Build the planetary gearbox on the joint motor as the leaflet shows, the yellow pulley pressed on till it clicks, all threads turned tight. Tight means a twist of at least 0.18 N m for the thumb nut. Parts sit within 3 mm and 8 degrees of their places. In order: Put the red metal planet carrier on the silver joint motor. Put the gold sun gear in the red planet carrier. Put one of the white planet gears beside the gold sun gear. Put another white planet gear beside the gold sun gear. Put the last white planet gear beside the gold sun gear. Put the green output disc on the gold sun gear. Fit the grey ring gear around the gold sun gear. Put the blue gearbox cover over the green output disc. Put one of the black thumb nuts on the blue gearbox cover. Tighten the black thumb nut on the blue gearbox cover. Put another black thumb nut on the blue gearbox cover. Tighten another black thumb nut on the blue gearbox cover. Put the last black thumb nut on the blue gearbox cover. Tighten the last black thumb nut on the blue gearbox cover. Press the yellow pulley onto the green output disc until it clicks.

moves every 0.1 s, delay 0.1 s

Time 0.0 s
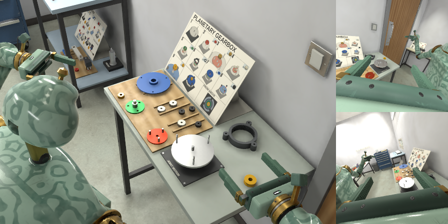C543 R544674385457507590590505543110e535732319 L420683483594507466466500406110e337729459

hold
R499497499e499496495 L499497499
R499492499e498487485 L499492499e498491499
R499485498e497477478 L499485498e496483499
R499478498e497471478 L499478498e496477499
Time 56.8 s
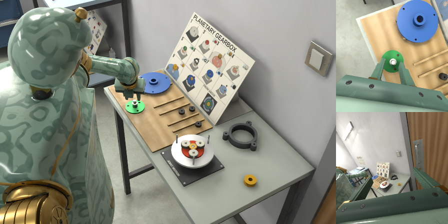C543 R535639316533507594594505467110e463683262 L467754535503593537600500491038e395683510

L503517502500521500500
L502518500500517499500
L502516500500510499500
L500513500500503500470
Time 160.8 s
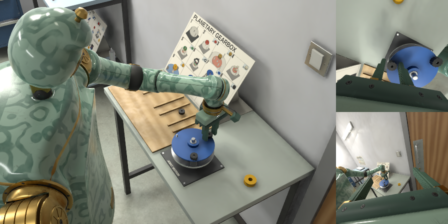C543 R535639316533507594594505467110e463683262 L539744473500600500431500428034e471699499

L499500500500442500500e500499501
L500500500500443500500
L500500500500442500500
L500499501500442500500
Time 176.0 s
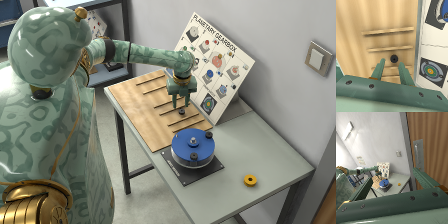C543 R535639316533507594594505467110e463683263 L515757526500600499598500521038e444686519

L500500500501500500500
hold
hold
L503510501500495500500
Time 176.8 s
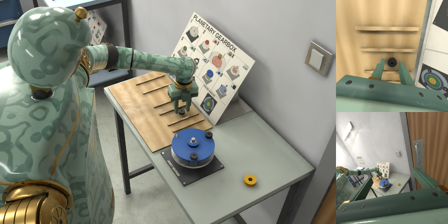C543 R535639316533507594594505467110e463683263 L517764526500600500595500531038e447690516

hold
hold
L500499501500500500474
hold
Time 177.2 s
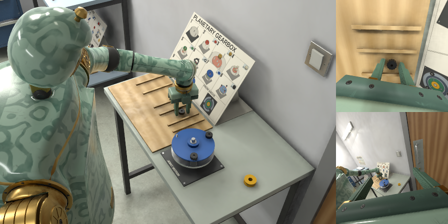C543 R535639316533507594594505467110e463683263 L517766526500600500595500531038e448692515

hold
hold
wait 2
L500490500
L499480498500497500500
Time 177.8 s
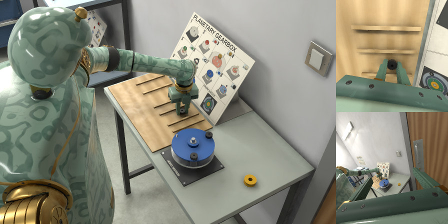C543 R535639316533507594594505467110e463683263 L517766526500600500595500531024e448691516

L498474490500483499500
L496475479500467500500
L495476470500458500500
L495479466500454501500e495492505
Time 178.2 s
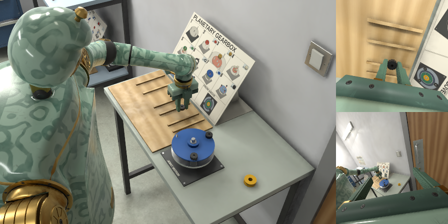C543 R535639316533507594594505467110e463683263 L516756522501600500585499553024e445686519

L494481464499452500500e497494504
L494482463499452500500
L494483462499453500500
L495484462499453500500
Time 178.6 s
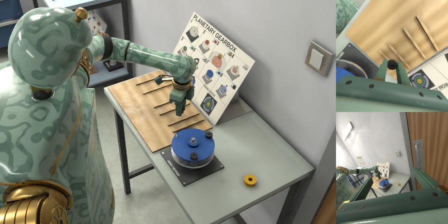C543 R535639316533507594594505467110e463683263 L514748507501600500533499594024e443683521

L495484461500452500500
L495484461500452500500
L495485461499453500500
L494486462499454500500e512506495
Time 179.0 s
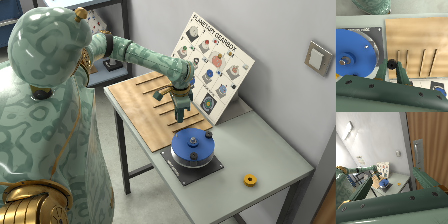C543 R535639316533507594594505467110e463683262 L512741491501600501466500594024e446681521

L495489464499456500500
L496493467500460500500
L497501477500472500500
L498508488500485500500
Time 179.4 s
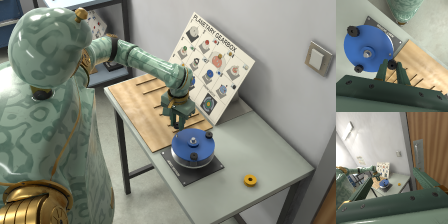C543 R535639316533507594594505467110e463683262 L510737476501600500417501555024e452684519

L499507496499493500500
hold
hold
hold
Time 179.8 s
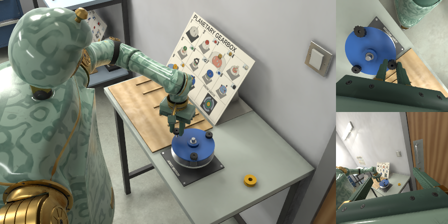C543 R535639316533507594594505467110e463683262 L510739473501600500410501543024e453686518

hold
L500501501
L500502502
L501503502
L501504502
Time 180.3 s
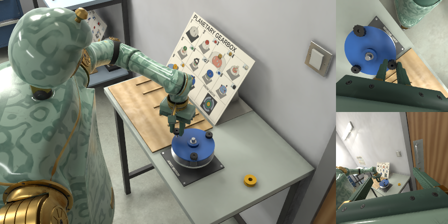C543 R535639316533507594594505467110e463683262 L510740473501600500410501543024e452686518

L501504501
L500504501
L500505500
L500505500
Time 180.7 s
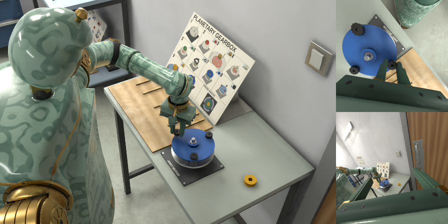C543 R535639316533507594594505467110e463683262 L510742474501600500410501543024e452686517

L500505500
L500507500
L500506500
hold
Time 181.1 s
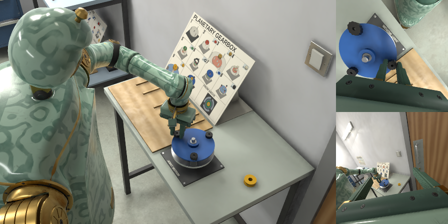C543 R535639316533507594594505467110e463683262 L510744474501600500410501543024e452687517

hold
hold
L500502499500504500500
L500502499500511500500
L500502499500530500500e498505497
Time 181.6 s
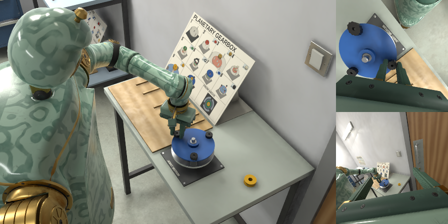C543 R535639316533507594594505467110e463683262 L510744474501600500411501545024e452687517

L500502499500548500500
L500502499500558500500
L500502499500561500500
L500502500500562500500e499505497
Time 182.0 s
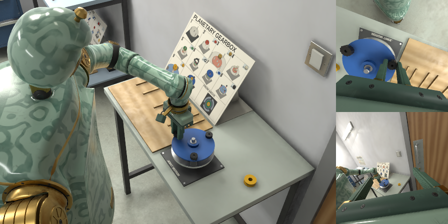C543 R535639316533507594594505467110e463683263 L511744474501600500451500587024e451688516

L500502500500561500500
L499502500500561500500
L500502500500561500500
L500502501501561500500e499505497
